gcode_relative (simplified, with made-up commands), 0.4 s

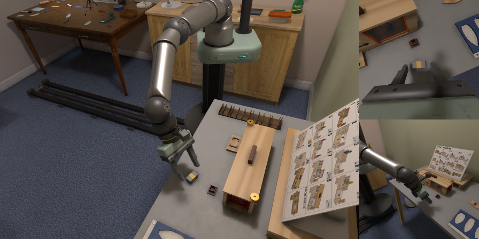R 792 -164 42, 36 38 -85, 73 -68 0, 60. Base. Camera 1229 -146 671, -73 -6 -68, -2 100 -6

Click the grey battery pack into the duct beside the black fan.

G91 G1 X5.9 Y7.8 Z-16.4 A0.0 B0.0 C-0.3 S60.0
